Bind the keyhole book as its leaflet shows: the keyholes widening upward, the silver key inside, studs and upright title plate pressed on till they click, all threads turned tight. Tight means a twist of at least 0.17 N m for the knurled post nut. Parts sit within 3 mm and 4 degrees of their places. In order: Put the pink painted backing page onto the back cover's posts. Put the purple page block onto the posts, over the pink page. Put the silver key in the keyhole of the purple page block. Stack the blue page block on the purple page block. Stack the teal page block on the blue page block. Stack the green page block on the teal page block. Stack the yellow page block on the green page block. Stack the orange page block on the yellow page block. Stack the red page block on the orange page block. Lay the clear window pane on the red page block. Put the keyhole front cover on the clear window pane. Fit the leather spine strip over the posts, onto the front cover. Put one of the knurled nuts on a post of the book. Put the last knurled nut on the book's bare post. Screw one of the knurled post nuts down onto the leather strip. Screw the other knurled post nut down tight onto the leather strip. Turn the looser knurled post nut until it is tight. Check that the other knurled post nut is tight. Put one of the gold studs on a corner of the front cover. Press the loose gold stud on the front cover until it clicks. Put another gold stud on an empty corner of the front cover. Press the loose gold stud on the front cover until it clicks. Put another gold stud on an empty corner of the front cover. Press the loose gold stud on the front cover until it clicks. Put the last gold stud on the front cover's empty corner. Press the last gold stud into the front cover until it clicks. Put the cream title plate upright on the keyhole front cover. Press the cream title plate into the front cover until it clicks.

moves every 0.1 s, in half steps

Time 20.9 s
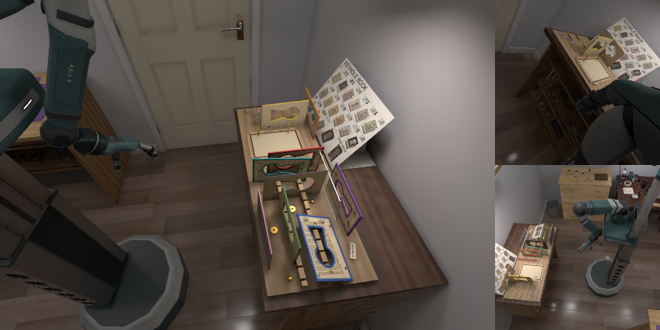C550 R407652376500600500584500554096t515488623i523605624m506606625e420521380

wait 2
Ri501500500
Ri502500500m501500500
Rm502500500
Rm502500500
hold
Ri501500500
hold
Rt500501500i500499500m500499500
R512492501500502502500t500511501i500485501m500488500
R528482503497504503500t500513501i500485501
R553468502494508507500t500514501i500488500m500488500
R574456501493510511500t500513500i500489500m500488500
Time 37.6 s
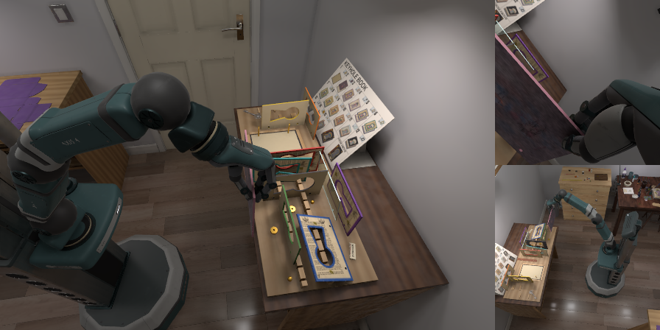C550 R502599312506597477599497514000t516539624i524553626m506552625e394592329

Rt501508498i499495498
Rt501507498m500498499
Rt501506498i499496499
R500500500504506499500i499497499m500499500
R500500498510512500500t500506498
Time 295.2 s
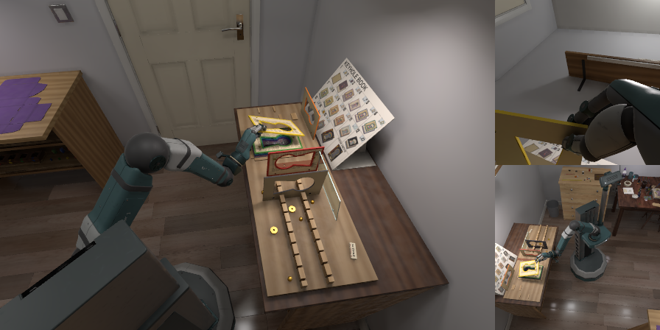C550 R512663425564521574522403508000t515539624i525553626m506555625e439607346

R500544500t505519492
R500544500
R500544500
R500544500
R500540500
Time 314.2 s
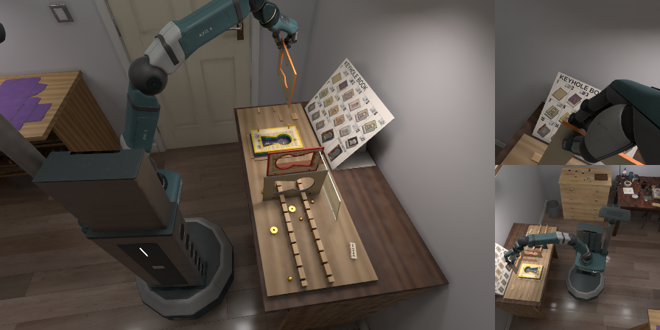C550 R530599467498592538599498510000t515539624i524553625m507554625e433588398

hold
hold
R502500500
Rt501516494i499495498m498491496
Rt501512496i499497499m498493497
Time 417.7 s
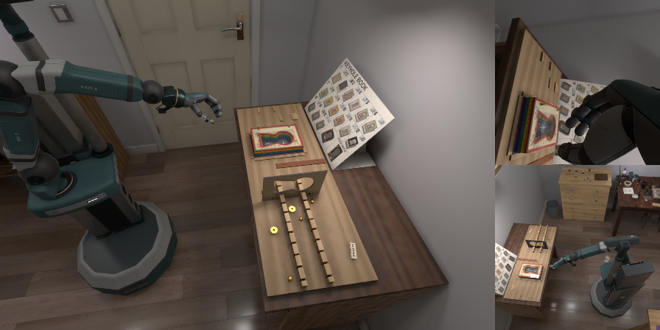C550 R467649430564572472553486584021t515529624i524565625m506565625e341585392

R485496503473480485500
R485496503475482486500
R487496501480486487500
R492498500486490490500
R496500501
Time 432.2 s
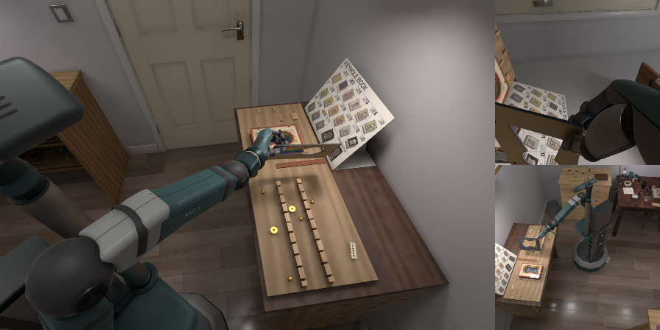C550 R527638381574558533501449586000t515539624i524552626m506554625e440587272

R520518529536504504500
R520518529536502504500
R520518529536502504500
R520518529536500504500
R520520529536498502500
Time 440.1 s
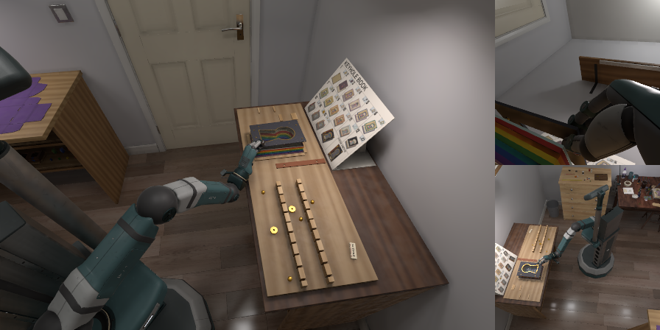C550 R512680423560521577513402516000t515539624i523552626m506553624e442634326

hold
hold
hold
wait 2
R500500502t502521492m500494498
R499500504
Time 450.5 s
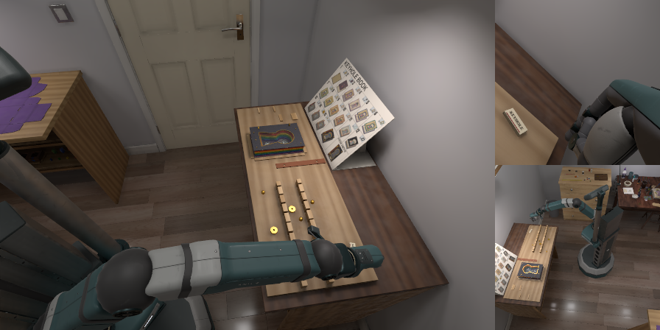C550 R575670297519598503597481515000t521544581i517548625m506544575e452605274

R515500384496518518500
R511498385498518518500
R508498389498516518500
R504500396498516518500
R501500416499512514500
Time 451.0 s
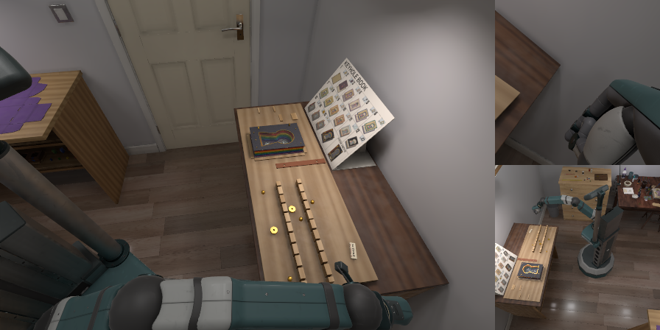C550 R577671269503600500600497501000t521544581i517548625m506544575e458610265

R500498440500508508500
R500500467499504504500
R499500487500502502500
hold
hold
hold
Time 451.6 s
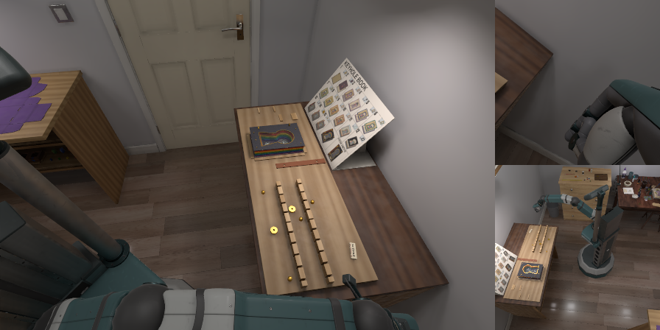C550 R576670263500600500600500498000t521544581i517548625m506544575e459612262

B500500506
B500500516
B500500529
R499500504 B500500540
B500500551
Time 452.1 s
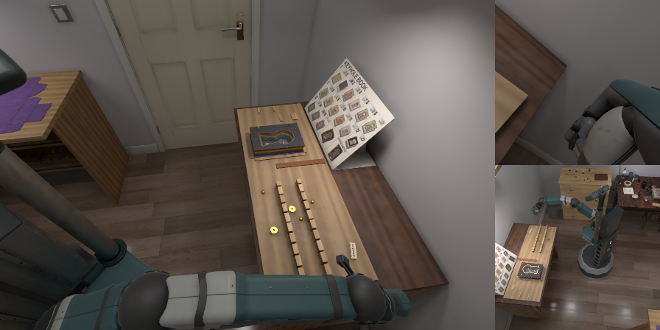C550 R577670279500600500600500505000t521544581i517548625m506544575e460612268

R500498502 B500500560
B500500567
R500500502 B500500572
B500500577
B500500579
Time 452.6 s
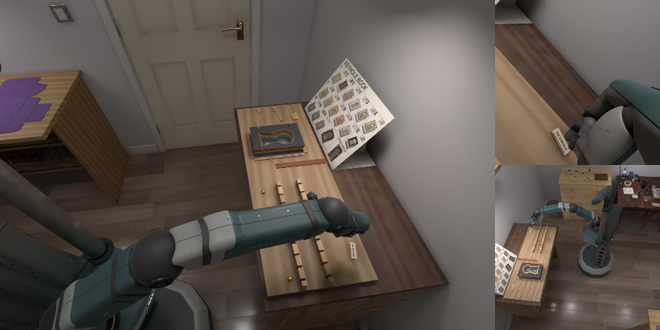C550 R569670328500600500595500530000t521544581i517548625m506544575e458612288

R500498500500500500500 B500500579
B500500577
R500500500 B500500574
B500500568
B500500562
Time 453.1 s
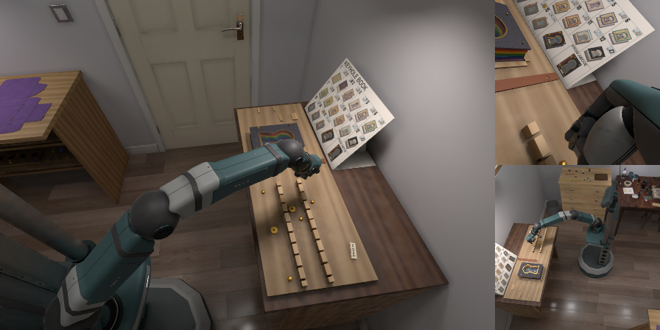C550 R546670378500600500583500555000t521544581i517548625m506544575e451612309

B500500554
B500500544
R500500498 B500500533
B500500521
R502498499 B500500509
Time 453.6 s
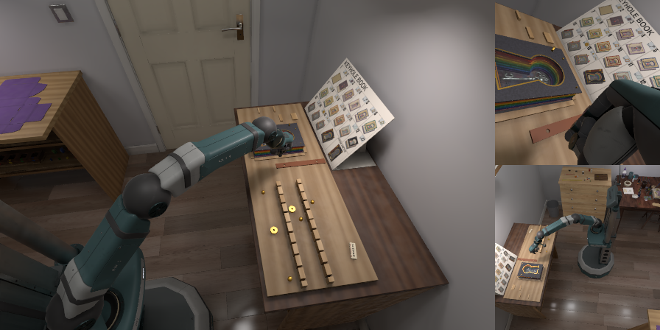C550 R528670401500600500574500567000t521544581i517548625m506544575e445612319

R503498497 B507500502
B519500500
B534500500
B546500500
B555500501
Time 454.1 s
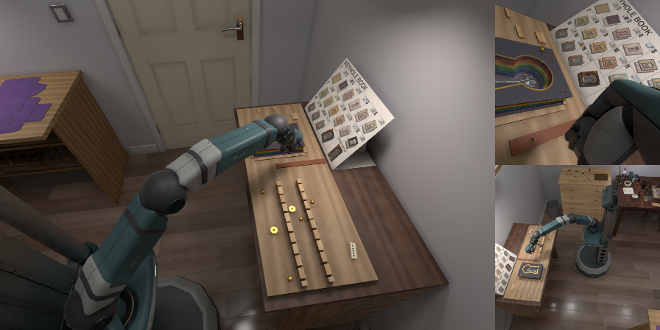C550 R541670403500600500574500568000t521544581i517548625m506544575e457612322

B560500501
B560500501
B555500501
B546500501
B535500501
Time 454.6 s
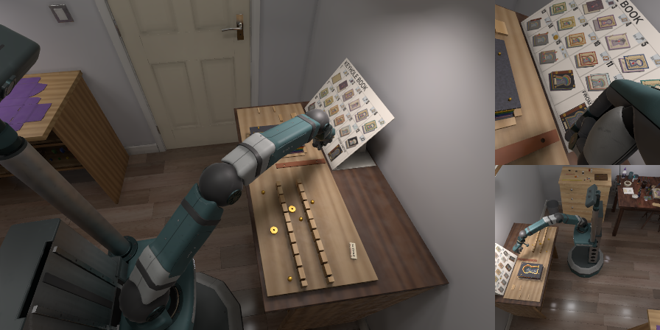C550 R570670409500600500574500568000t521544581i517548625m506544575e486612327

B522500501
hold
hold
R498498500
hold
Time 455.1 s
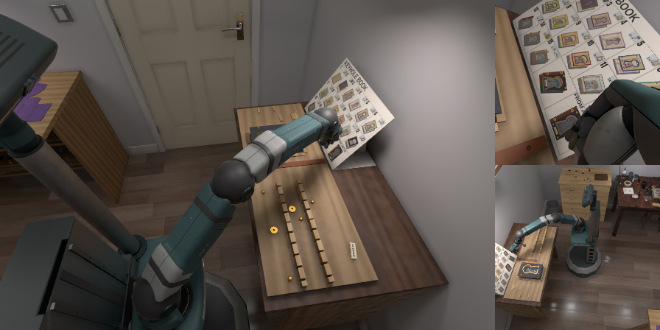C550 R574670410500600500573500568000t521544581i517548625m506544575e491612328

hold
hold
R496520501
R493544504500498500500
R490562508
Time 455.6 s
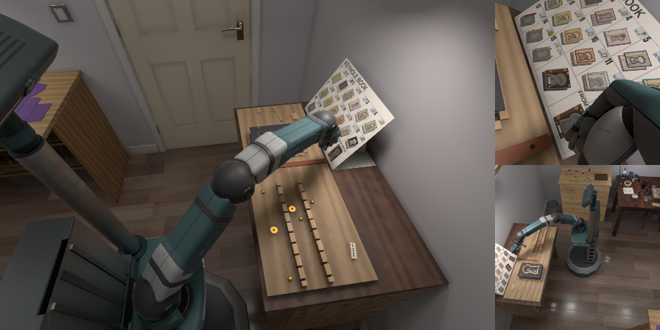C550 R574675410500600500573500568000t521544581i517548625m506544575e491613328

R487568509500498500500
R487566509500498500500
R488558507
R493540504
R498526501
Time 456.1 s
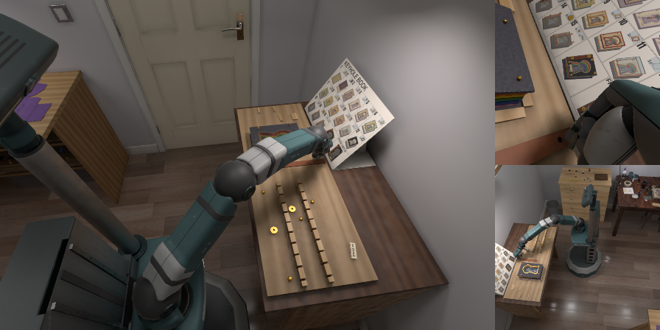C550 R571690412500600500572500569000t521544581i517548625m506544575e492615330

R500518500
R500516500
R500510500
R499504496
R501502486i500499500
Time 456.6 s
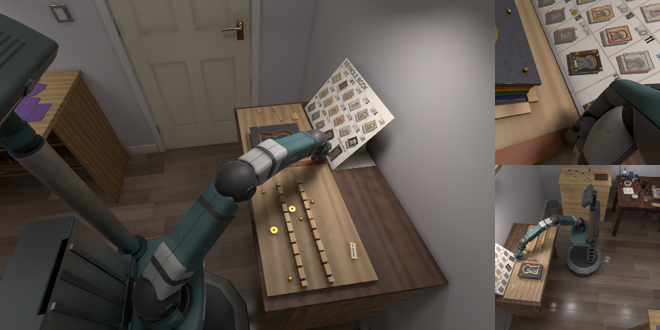C550 R571693412500600500572500569000t521544581i517548624m506544575e492616331

R504502474500502500500
R505500468500504500500i500501500
R504500468500504500500i500501500
R504500468500504500500
R503500470500504500500
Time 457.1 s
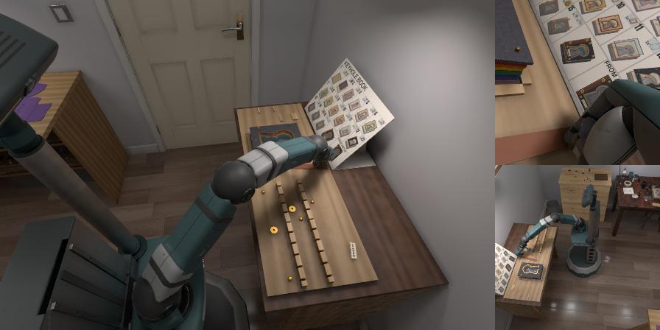C550 R572694405500600500574500567000t521544580i518545624m506544575e492612327

R502500482
R501498494
R500484500
R500466500
R500452500i500502501
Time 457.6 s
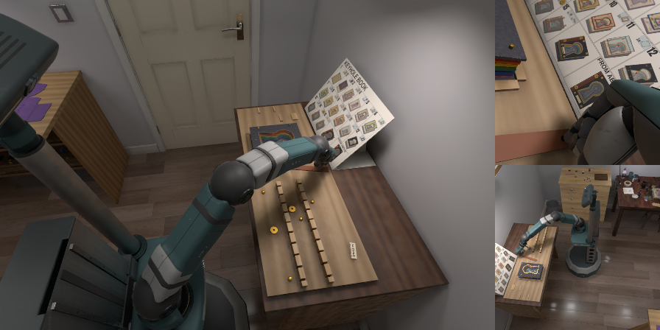C550 R572690403500600500575500566000t521544580i518545624m506544575e491610325

R500448500
R500456500
R500464500i499501500
R500480500
hold
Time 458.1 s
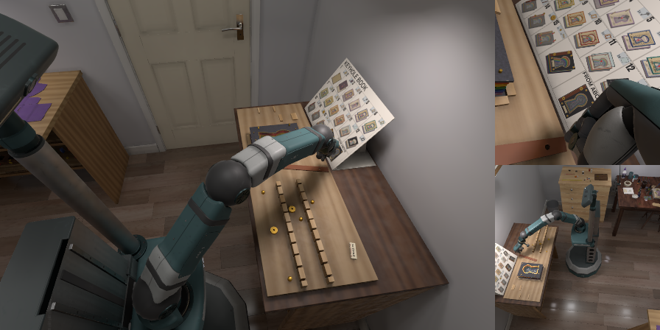C550 R572680403500600500575500566000t521544580i518546624m506544575e489607324

hold
R500500500i500502501
hold
Rt500500507i499510503
Rt498492529i497528505
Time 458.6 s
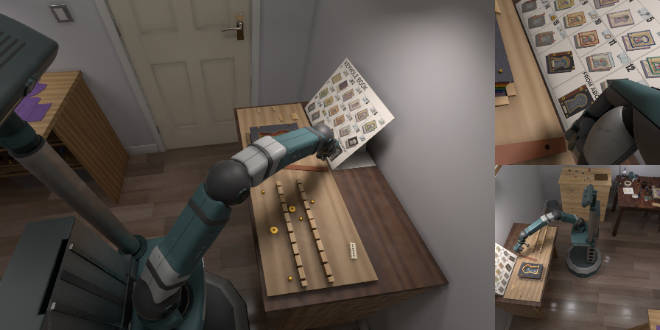C550 R572680403500600500575500566000t521544585i517553626m506544575e489607324

Rt496468542i498544502
Rt495451533i499542498
Rt496454513i500533495
hold
Rt499488498
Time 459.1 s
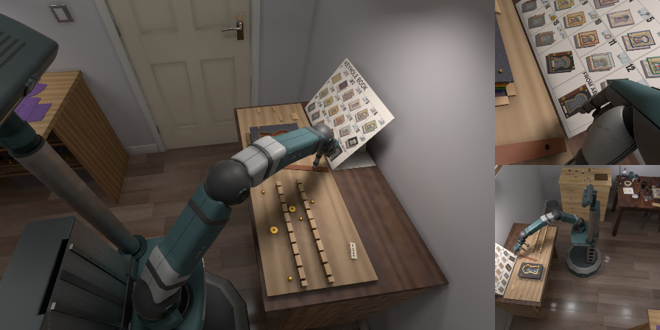C550 R572680403500600500575500566068t515491624i515603625m506544575e489607324

Rt500495499
hold
hold
R494500501499494498500t500510501i500488501
R487504503495488495500t500512501i500487501
R476506505494482492500t500513500i500488498
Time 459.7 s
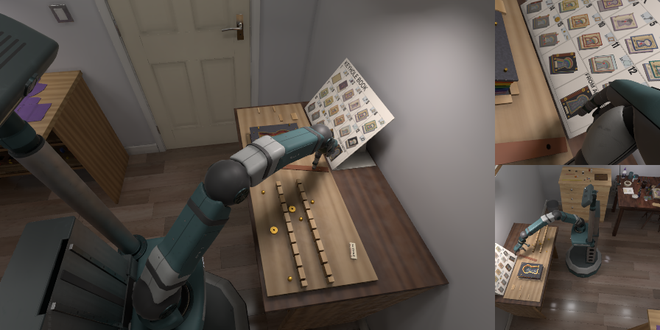C550 R571680403502600498572500569058t515496624i515594626m506544575e488607324

R470508505493478488500t500510496i500489488
R466508504491474486500t500512490i501488483
R464510506489472487500t501512484i501490486
R463510508489472487500t501510486i501490493
R464510506491474486500t501511492i500497498
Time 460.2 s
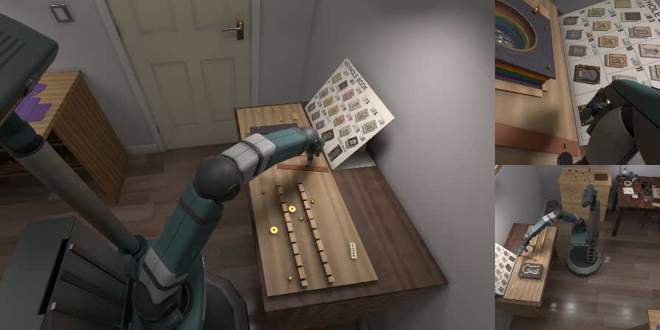C550 R563683404515598492553499584029t517515609i516575608m506544575e483603323

R464510504491476486500t500503497i501496500
R466508504491476487500t500502499i500499500
R475508502492482490500t499501499i500497499m500500499
R483504502496488493500t500503500i500499500
Rt500501500i500497500
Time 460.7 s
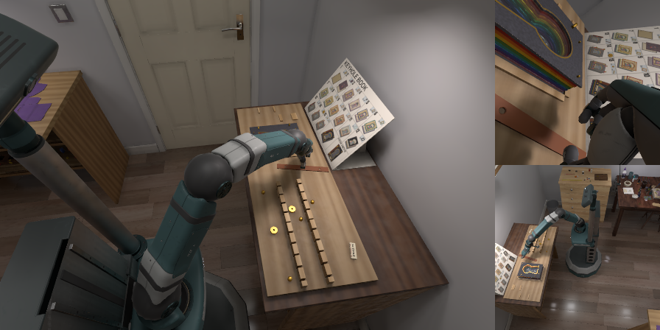C550 R556685404527596490537500593022t516521606i517571607m506544574e479600322

Rt501506499i501493498m500500497
Rt500501500i500499500m500499500
Ri499503501
R498502500m500500502
R498518500
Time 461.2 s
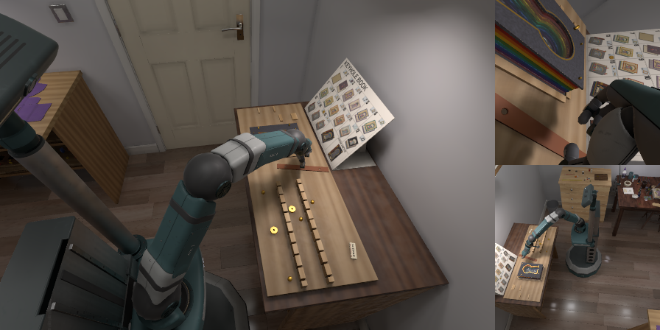C550 R556685405528596489536500593019t516523606i517570608m506543574e479600322

R500534500
R500544500
R500544500
R498536500
R500526500
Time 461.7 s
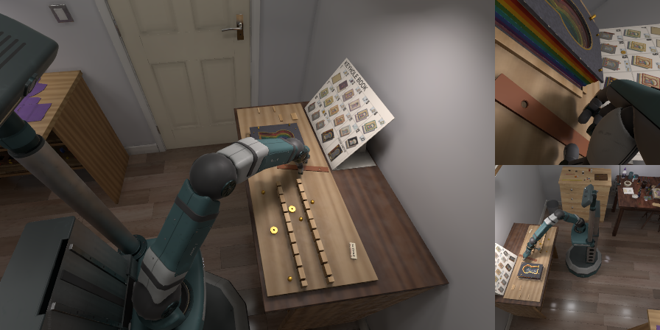C550 R556695405527596489536500593020t516523606i517571608m506544574e482603325

R500520500
R500518500
R498512500
hold
hold
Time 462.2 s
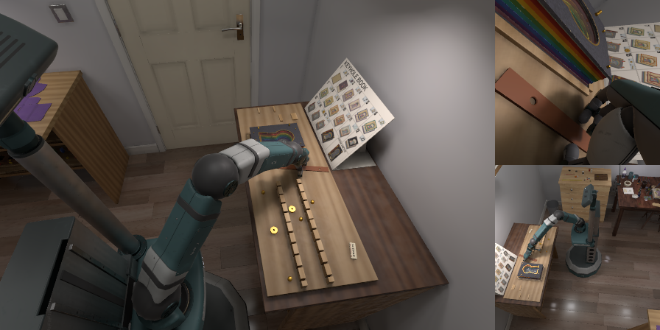C550 R556698405528596490536499593020t516523606i517571607m506544574e482604326

Ri500500501
R500506500498498501500t501505500i500496501
hold
R499506498i501495500
Ri501495500
Rt500501500
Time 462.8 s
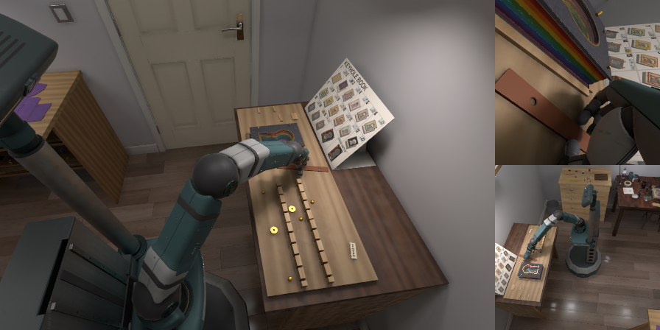C550 R556698405528596490536500593013t517528606i517568607m506544574e482604326

Rt500497500i501495500
hold
Rt500497500i500496501
Ri500496501
Ri500496501
Ri501495500
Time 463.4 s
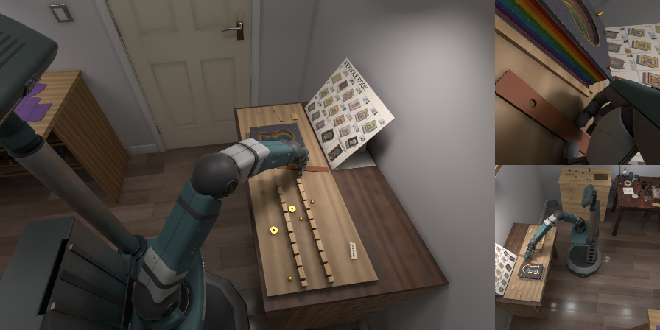C550 R555698405528596490536500593014t517525606i518563608m506544574e482604326

Rt500501500i500499500
Rt500504499i500498499m500500498
Rt501506498i501496498m500500497
Ri501495498m500500497
R502506499500500500500m500500497
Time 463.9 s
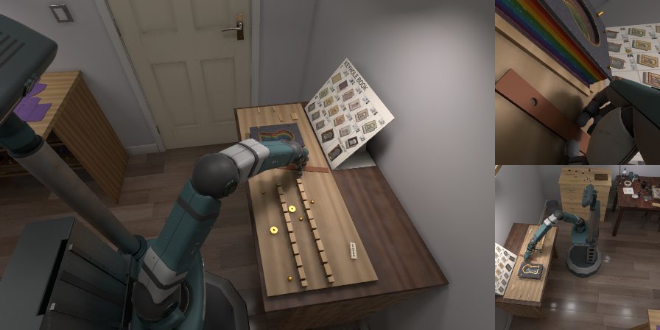C550 R555698405528595489536500593012t517527606i518564607m506544571e482604326

Rt500504498m500500497
Rm500500497
hold
R502502499m500500497
R502494499
R502488499m500500497
